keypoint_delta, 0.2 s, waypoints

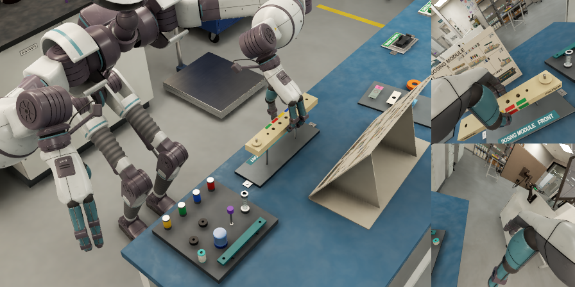R -329 820 671, 0 100 1, 30 1 -95, 119, tips 21 -14 152, 30 130 154, 6 130 155. L 137 979 1137, -1 100 0, -74 -1 67, 44, tips 21 -25 153, 34 -89 155, 9 -89 154. Base. Camera 1116, -5 68 73, 100 7 0

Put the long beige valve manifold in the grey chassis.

R500499501t500500500 L496508496511501490489501509t503466490i498519495m500516495 B500500500
